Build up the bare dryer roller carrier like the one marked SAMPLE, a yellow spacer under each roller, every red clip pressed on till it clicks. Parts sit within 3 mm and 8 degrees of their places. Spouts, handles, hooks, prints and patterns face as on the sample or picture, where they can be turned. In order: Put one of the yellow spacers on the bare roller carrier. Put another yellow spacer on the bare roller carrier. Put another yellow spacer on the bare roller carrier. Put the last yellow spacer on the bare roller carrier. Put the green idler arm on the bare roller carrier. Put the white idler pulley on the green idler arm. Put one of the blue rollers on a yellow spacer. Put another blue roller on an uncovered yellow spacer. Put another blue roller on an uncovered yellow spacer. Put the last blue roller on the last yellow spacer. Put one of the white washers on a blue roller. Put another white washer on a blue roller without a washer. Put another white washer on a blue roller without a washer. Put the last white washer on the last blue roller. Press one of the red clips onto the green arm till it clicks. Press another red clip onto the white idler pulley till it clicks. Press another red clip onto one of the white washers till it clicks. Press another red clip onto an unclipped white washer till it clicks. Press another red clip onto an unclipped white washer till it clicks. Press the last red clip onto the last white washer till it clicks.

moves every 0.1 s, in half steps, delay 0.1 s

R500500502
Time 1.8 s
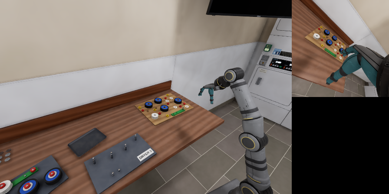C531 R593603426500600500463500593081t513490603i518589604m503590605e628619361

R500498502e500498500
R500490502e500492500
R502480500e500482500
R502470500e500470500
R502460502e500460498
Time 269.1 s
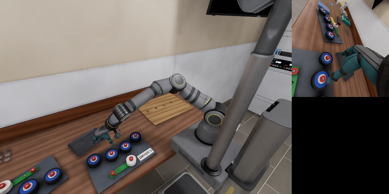C531 R450637368500600500400500503059t513490603i513585605m505537562e541574412

hold
hold
hold
hold
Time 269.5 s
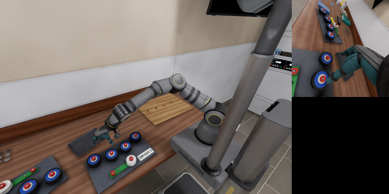C531 R450637368500600500400500503059t513490603i513585605m505537562e541574412

hold
hold
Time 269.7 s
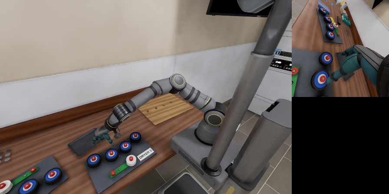C531 R450637368500600500400500503059t513490603i513585605m505537562e541574412

hold
hold
hold
hold
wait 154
done
